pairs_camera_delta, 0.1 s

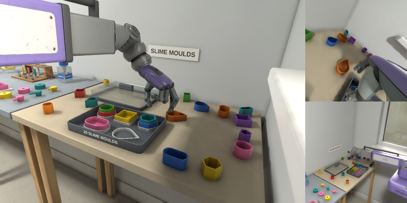R 25 14 594, -4 92 39, 93 17 -33, 56, tips 15 12 122, 23 83 123, 6 83 123, -9 31 79, -18 32 70. Base. Camera 293, 3 -93 -37

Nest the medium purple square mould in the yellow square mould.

position x=+69 y=+2 z=+2 rotation rx=-0.1 ry=-2.1 rz=-1.6 grip=+1 thumb thumb_x=+0 thumb_y=+0 thumb_z=+0 index index_x=+0 index_y=+0 index_z=+0 middle middle_x=+0 middle_y=+0 middle_z=+0 ring ring_x=+0 ring_y=+0 ring_z=-1 little little_x=+1 little_y=+0 little_z=+1
